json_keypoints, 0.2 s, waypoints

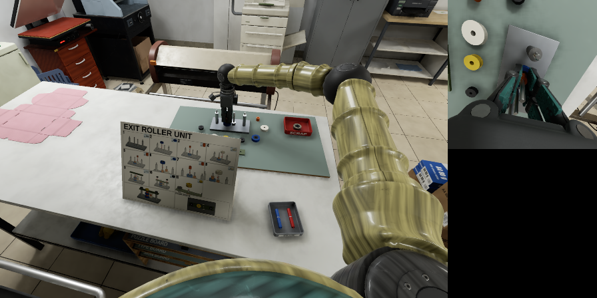R 907 -402 63, -1 0 -100, 85 -53 0, 13. Base. Head -24 46. Camera 124 -34 726, 64 -28 -72, -41 -91 0
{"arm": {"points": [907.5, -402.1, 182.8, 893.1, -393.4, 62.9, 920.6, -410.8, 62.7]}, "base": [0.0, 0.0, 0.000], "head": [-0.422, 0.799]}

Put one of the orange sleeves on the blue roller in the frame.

{"arm": {"points": [907.5, -401.7, 177.9, 898.6, -396.3, 58.0, 915.7, -407.1, 57.9]}, "head": [-0.420, 0.798]}
